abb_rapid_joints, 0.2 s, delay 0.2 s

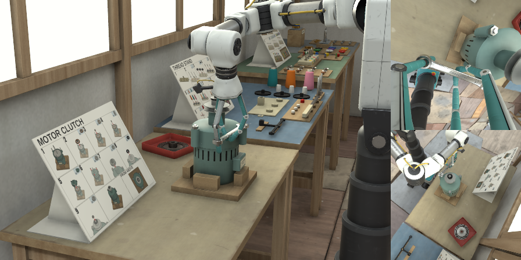R joints 83 29 -95 107 -101 98 0, 410 -80 199, 0 -24 -97, -20 -95 24, 39, tips 0 -67 199, 6 2 199, -4 2 199. Torso joints 405. Base. Camera 59 1417 696, 28 -91 -29, -96 -29 1
MoveAbsJ [83.5,28.8,-94.7,107.1,-101.5,98.1,0.5], vmax, fine, tool0;
g_MoveTo 38.8;
Set_thumb [0.0,-66.6,199.0];
Set_index [6.4,2.0,198.9];
Set_middle [-3.7,1.6,198.5];
Set_torso [405.1];
Set_base [0.0,0.0,0.0];

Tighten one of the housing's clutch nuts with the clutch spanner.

MoveAbsJ [82.2,29.9,-92.4,97.6,-97.4,98.3,6.6], vmax, fine, tool0;
g_MoveTo 23.7;
Set_thumb [0.0,-63.6,200.0];
Set_index [2.9,2.1,198.0];
Set_middle [-2.7,1.5,197.5];
Set_base [0.0,-0.1,0.0];
